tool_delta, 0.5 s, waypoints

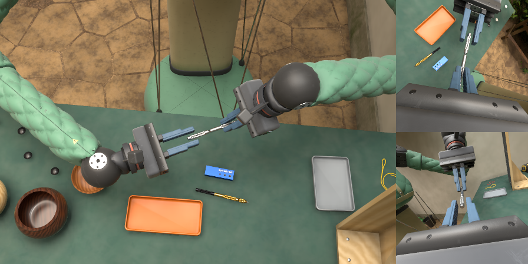R 5 862 394, 93 -1 36, 35 19 -92, 21. L 88 850 422, -55 84 2, -36 -26 90, 8. Camera 1840, 2 90 43, 100 -2 0

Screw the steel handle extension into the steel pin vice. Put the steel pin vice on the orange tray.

R501501501501500371500 L500500500500500500492
